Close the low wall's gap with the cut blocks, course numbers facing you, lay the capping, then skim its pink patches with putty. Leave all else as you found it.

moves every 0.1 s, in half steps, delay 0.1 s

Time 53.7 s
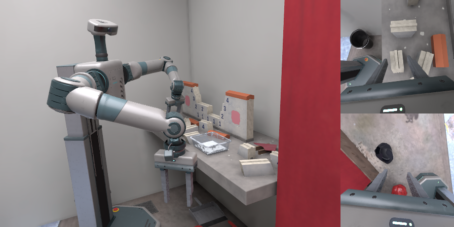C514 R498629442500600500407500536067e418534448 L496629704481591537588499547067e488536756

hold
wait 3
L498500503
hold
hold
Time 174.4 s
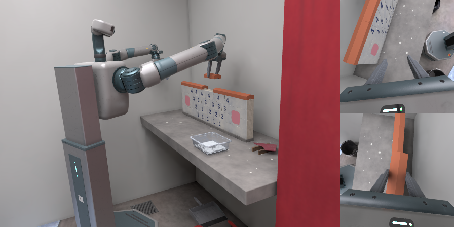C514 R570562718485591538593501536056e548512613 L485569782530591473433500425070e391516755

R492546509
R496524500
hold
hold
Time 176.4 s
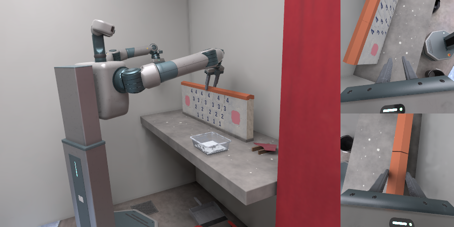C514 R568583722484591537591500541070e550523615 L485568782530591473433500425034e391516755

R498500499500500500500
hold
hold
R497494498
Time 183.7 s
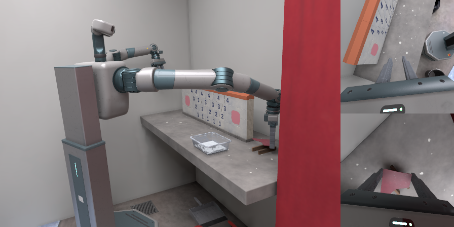C514 R628639583500600500463500407095e555542547 L485569782530591473433500425034e392516755

R387356519499492502500
R383356521499490502500
R380358526496486502500
R378364532494476501500
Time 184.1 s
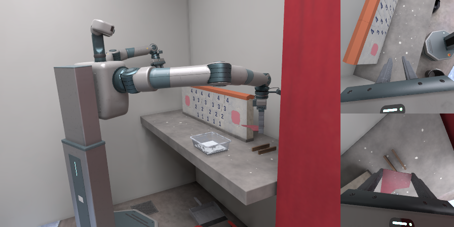C514 R613618586500600500467500406095e549535531 L484568782530591473433500425034e392516755

R374376546488456500500
R373392564483432497500
R378416582475406494500
R386440596472388492500
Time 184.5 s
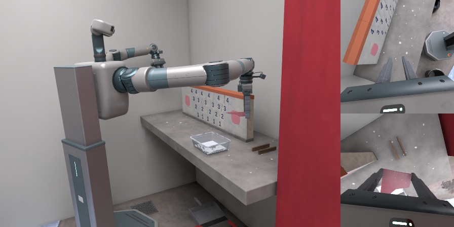C514 R595599592502600496485496401095e545533524 L485569782530591473433500425034e392516755

R395464604469374490500e533452582
R403480609469368490500e533446594
R409490611469366490500
R417492611470368491500
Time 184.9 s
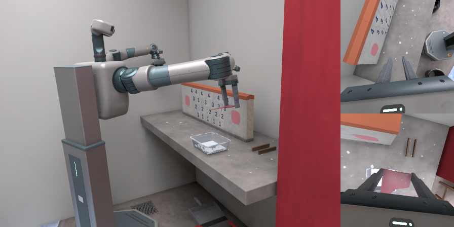C514 R579591607514598485544480412095e549527534 L485569782530591473433500425034e392516755

R425494601477380488500
R433496595483392485500
R437496597493394481500e511478554
R431496606500390477500e508482543
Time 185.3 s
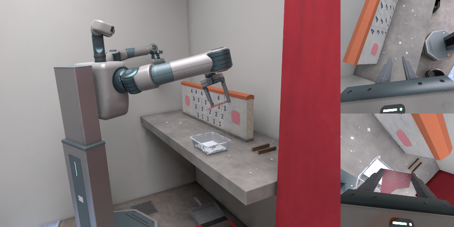C514 R567591623531594486585466460095e553521547 L485569782530591473433500425034e392516755

R426494614505382473500e506488532
R419494622508378472500e507496523
R415492624509376470500e505504522
R413492625510376473500e505508510
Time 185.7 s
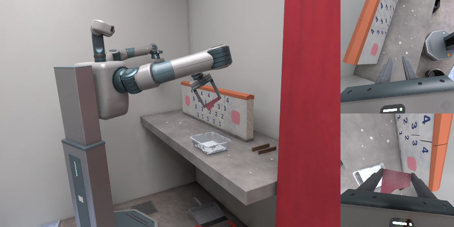C514 R557590639545589510588454514095e554518553 L484569782530591473433500425034e392516755

R412492622510378473500e505512508
R413492616510382473500e504516505
R418494604513392480500e504520490
R424494592516404489500e501522479
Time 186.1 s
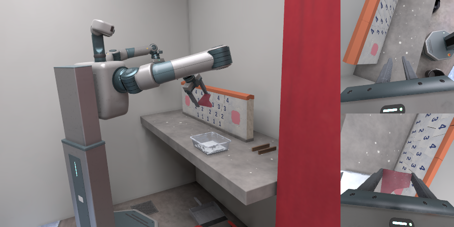C514 R544590658540581542556442559095e555519555 L484569782530591473433500425034e392516755

R426494584519412496500e500524477
R428492580522414502500e499522483
R427492579521414504500e502514497
R427492575523416505500e503502511
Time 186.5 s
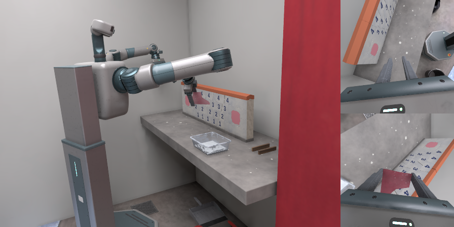C514 R532589672517576563519434573095e555522553 L484569782530591473433500425034e392516755

R433492569520424506500e506492525
R441490560520432506500
R449490555518440504500e509508546
R452490550517442503500e514534546
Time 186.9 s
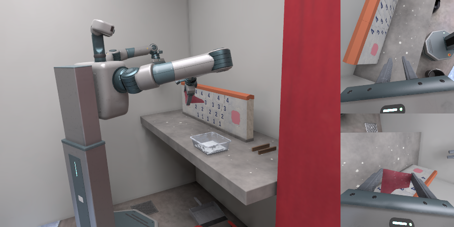C514 R521589682486569571490428568095e555522555 L485569782530591473434500425034e392516755

R452492550517444503500e518566551
R449492548517440503500e519586557
R442492551520434503500e517594574
R434490553521428504500
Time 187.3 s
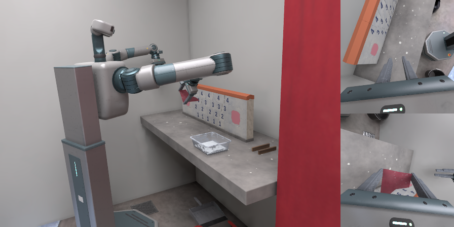C514 R514588690464563568472422557095e557528562 L484569782530591473434500425034e392516755

R435490551521430504500
R442490544518438504500
R459492528514456504500
R474494515
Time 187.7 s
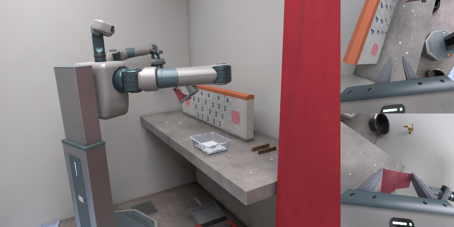C514 R505588698440556556457417536095e559541576 L485569782530591473433500425034e392516755

hold
hold
hold
R498498499
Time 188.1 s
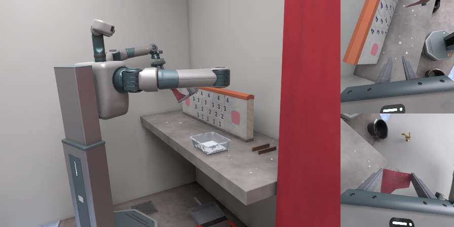C514 R502587700433553552455416528095e559545580 L484569782530591473433500425034e392516755

hold
hold
R499498497
R499500497
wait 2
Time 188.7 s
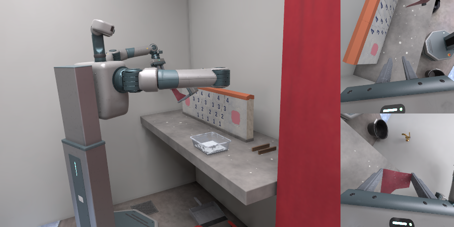C514 R502587700433553552454416528095e559545580 L484569782530591473433500425034e392516755

hold
hold
L497498486502518501500
L496498476504540505500
L496498457508574510500
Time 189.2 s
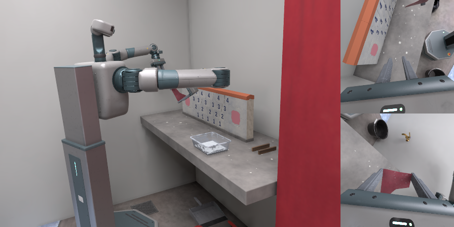C514 R502587700433554552454416528095e559545580 L484569781529591472431500428034e392516755

L496498443510600514500
L495496433511620516500
L492496429512628519500
L491494431512634519500
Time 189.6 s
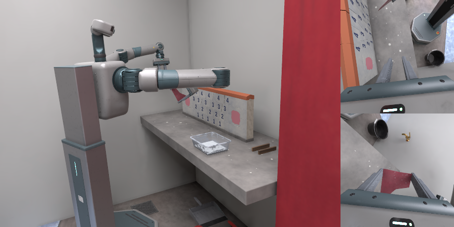C514 R503587700433554552454416528095e559545580 L484569774507594467405497470034e406516749

L489494434512634519500
L491492440512634519500
L493494444513632517500e555468450
L498494447516630512500e518450467
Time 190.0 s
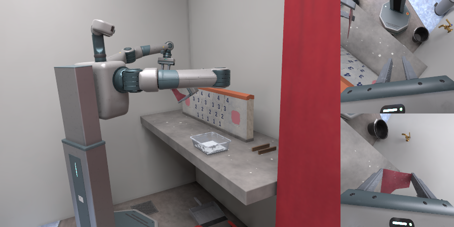C514 R503587700433553552455416528095e559545580 L484568764478595479409487538034e422514740

L503496450517628503500
L506496449518630497500
L511496448517632492500
L515494446516634489500
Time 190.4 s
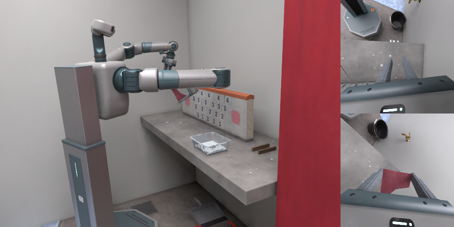C514 R503587699433553552455416528095e559545580 L485568757470595508454478586034e421506737

L519494443517634487500
L521492440517634487500
L523494437517634487500
L524492435513630487500
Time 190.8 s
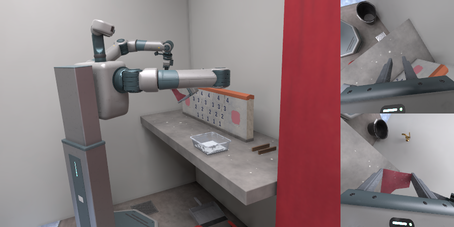C514 R503587700433553552455416528095e559545580 L488567748491594532519470594034e412499740

L524494435508624486500
L524494432502620485500
L523494429496618483500
L521494426492620483500
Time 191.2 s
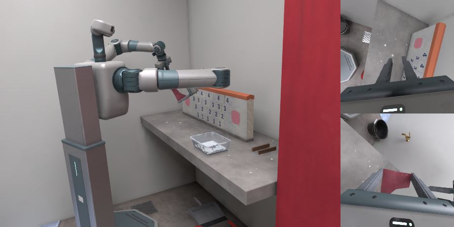C514 R503587700433553552455416528095e559545580 L493566739520592533570463561034e401498745

L519494425490620482500
L517492423490620482500
L516492422490620482500
L512492420490620482500
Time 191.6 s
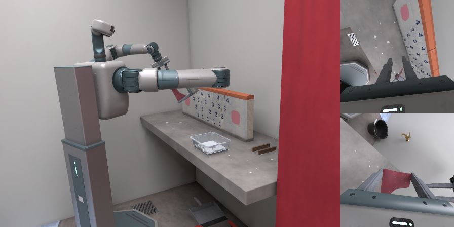C514 R503587700433553552454416528095e559545580 L496566727542590509590457511034e390507752

L509492421490616482500
R498498499 L506492433491602485500e507572516
L505496444492584486500e516558508
L508510458495554490500
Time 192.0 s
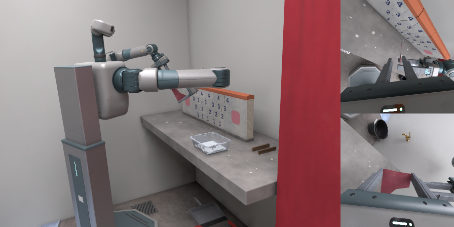C514 R503587700433553552454416528095e559545580 L498565716545586478578450463034e387519757

L515528465497530493500
L526552469
L535570470
L539580468
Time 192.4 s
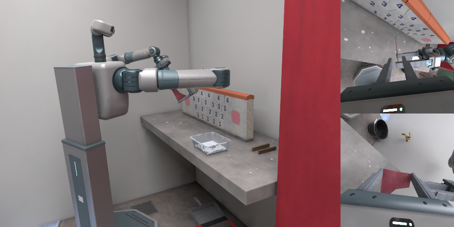C514 R503587700433553552454416528095e559545580 L501569711543584468568446450034e391525757

L539582468
L534572472500500500500
L528558475
L516538482
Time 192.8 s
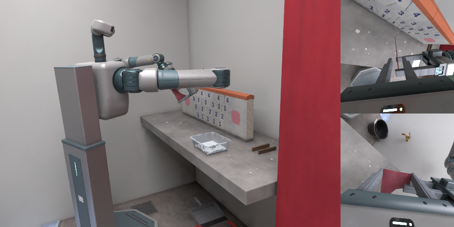C514 R503587700433553552455416528095e559545580 L507582706543584468568446450034e397531756

L506520490500500500466
hold
L498502499
hold
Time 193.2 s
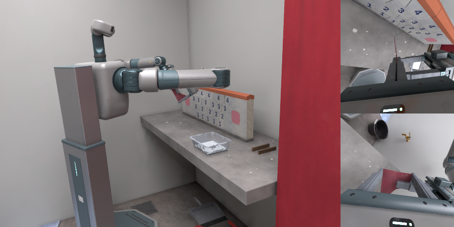C514 R503588700433554551454416529095e559545580 L509585705543585468568447450002e400534755

R497496501501500498519
hold
hold
hold
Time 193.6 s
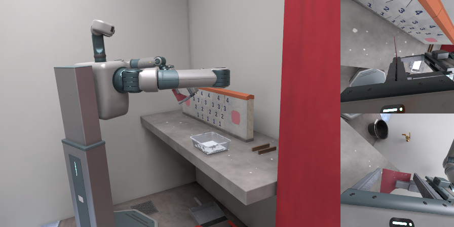C514 R503587700433554551454416528114e559545581 L509586705543585468568447450002e400534755

R499498497
R505492492
R518482483
R537466467e501484472
R557448453
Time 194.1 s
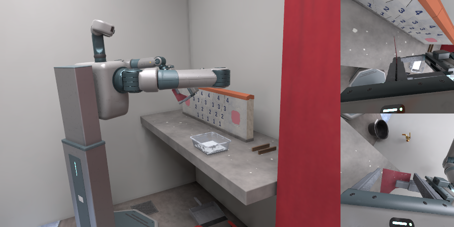C514 R504587699433554551454416528114e559545580 L509586705543585468568447450002e400534755

R572436441
R575434436
R564442446
R549456460498500499503
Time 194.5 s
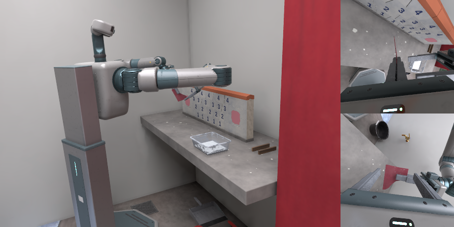C514 R514579691433554552454416528114e559542571 L509586705543585468568447450002e400534755

R537470486493500493500
R536478511486500484500e501460536
R546480536478498472500e501440578
R559478553471498460500e495418613 L498500499500498500500
